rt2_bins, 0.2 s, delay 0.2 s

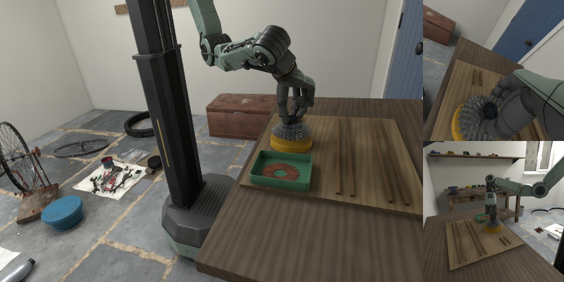R 520 -292 962, -1 0 -100, 48 88 0, 39, tips 19 26 149, 31 84 150, 8 85 150, -13 49 79. Base. Camera 598 -1046 1298, -38 79 -48, 92 37 -12

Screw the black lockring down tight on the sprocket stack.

0 129 128 128 128 128 61 206 128 128 128 128 127 128 128 127 128 128 128 126 128 128 128
